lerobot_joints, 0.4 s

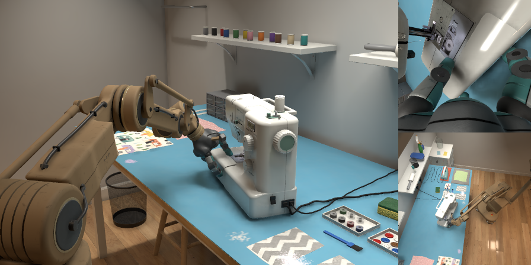R joints 0 78 112 -36 71 -114, 866 -124 78, 33 -56 -76, -38 66 -65, 100, tips 0 -32 127, 65 38 117, -64 37 118. Torso joints 47. Camera -442 -365 600, 93 22 -31, 23 -97 -2
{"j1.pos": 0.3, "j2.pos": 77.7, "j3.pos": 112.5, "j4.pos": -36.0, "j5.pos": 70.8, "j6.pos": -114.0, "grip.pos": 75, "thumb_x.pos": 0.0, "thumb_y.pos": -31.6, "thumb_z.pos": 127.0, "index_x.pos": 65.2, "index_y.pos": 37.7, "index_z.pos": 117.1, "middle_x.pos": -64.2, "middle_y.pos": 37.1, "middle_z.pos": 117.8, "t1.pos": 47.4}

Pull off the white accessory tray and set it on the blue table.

{"j1.pos": 1.3, "j2.pos": 78.4, "j3.pos": 109.8, "j4.pos": -32.3, "j5.pos": 71.6, "j6.pos": -116.6, "grip.pos": 63, "thumb_x.pos": 0.0, "thumb_y.pos": -1.9, "thumb_z.pos": 114.0, "index_x.pos": 56.9, "index_y.pos": 32.9, "index_z.pos": 119.8, "middle_x.pos": -57.5, "middle_y.pos": 33.8, "middle_z.pos": 119.6, "t1.pos": 47.2}
